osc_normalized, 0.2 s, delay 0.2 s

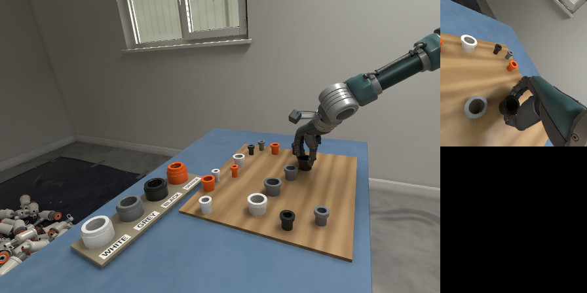R 298 -600 46, 0 0 -100, 41 -91 0, 40, tips 15 19 124, 24 74 125, 6 74 125, -10 40 60, -21 40 54. Base. Camera 376 125 406, 23 -89 -40, -97 -22 -9

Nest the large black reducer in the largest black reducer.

[-0.001, 0.001, 0.039, 0.000, 0.000, 0.000, 0.48, 0.000, 0.000, 0.000, 0.000, 0.000, 0.000, 0.000, 0.000, 0.000, 0.000, 0.000, 0.000, -0.001, 0.001, -0.006, 0.000, 0.000, 0.000]
